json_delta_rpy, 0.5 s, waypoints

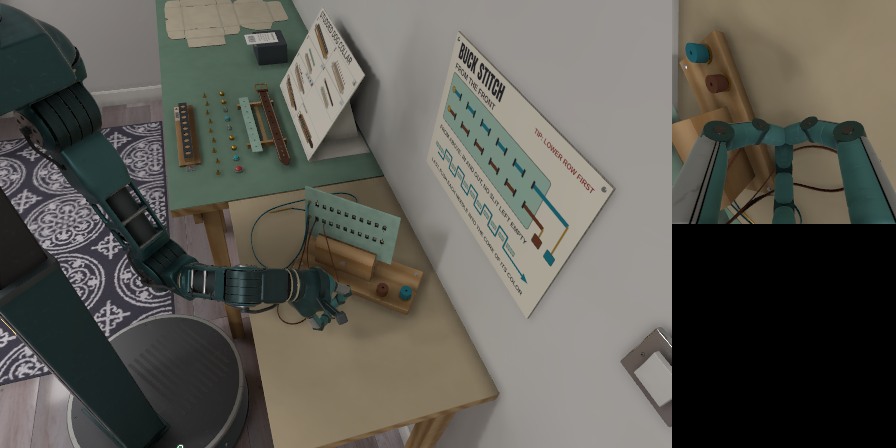R 249 -466 52, 43 -17 -88, -67 60 -45, 0, tips 0 -5 137, 6 3 138, -10 6 137. Base. Camera -194 -753 889, 56 37 -74, 59 -81 4

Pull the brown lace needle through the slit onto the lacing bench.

{"arm": {"position": {"x": -79.1, "y": -60.3, "z": -31.4}, "rotation": {"roll": 10.2, "pitch": 22.9, "yaw": -11.9}, "grip": 0.04, "thumb": {"thumb_x": 0.0, "thumb_y": 14.5, "thumb_z": -11.5}, "index": {"index_x": -18.5, "index_y": -10.5, "index_z": -17.5}, "middle": {"middle_x": 17.5, "middle_y": -10.0, "middle_z": -15.5}}}
